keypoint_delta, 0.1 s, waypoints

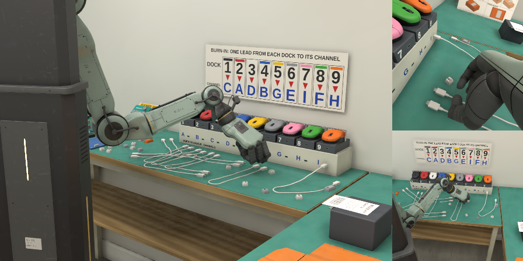R 197 515 1633, 23 94 27, 68 5 -73, 6, tips 22 38 128, 24 75 131, 7 52 89, -14 49 80. Base. Camera 552, 0 24 97, 100 0 0

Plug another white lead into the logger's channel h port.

R488498525503499503505501493t500500500i500499500m500500500r500500499 B500500500
